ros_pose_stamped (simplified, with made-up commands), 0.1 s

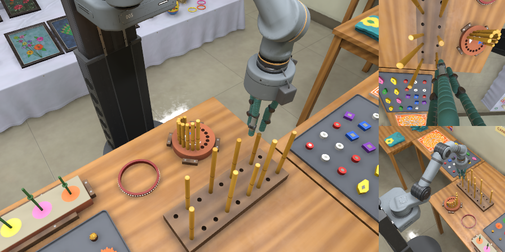R 635 21 196, 0 0 -100, -71 -70 1, 24. Base. Camera 879 -428 752, -49 44 -75, 67 74 -1
pose: {position: {x: 0.6345, y: 0.0206, z: 0.1964}, orientation: {x: 0.923, y: -0.385, z: -0.001, w: 0.002}}
gripper: {position: 0.0238}
base: {forward: 0.0000, left: 0.0000, turn_left: 0.000}

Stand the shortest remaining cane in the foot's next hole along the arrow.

pose: {position: {x: 0.6477, y: 0.0275, z: 0.1813}, orientation: {x: 0.923, y: -0.385, z: 0.004, w: 0.000}}
